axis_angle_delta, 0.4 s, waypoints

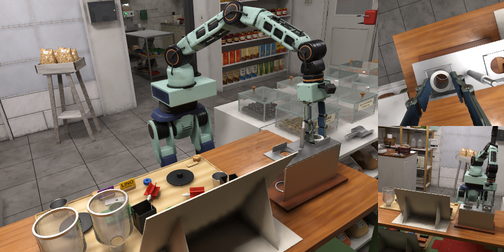R 708 146 180, 17 0 -98, -1 -100 0, 47. Base. Camera 1284 -668 647, -80 44 -41, 51 86 -8

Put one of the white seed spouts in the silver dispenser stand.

position: 0.0 0.0 -0.3; rotation: 0.21 -0.98 0.05 0.5; gripper: 5.8
base: 0.0 0.0 0.0
